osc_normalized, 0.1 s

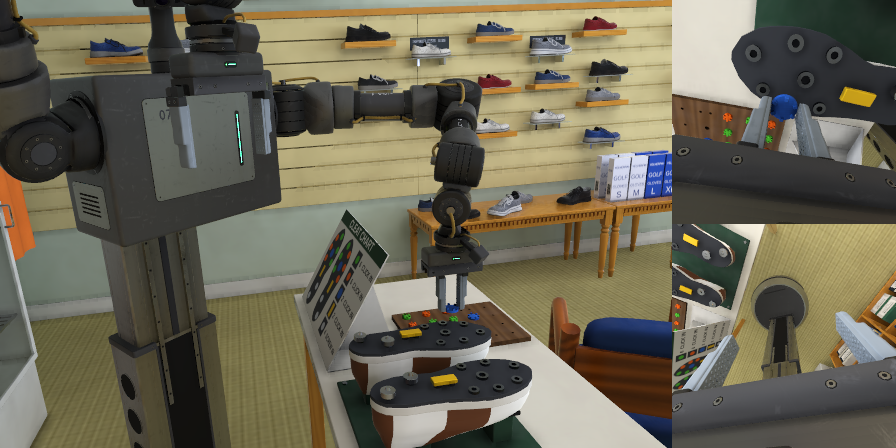R 366 -125 1355, 0 0 -100, 0 -100 0, 110. L 449 324 987, 0 1 -100, -63 -78 -1, 29. Base. Camera 908 -529 1442, -64 72 -28, 76 65 -5

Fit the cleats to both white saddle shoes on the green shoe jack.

[0.000, 0.000, 0.000, 0.000, 0.000, 0.000, -1.00, 0.011, -0.048, -0.048, 0.000, 0.000, 0.000, 1.00, 0.000, 0.000, 0.000]
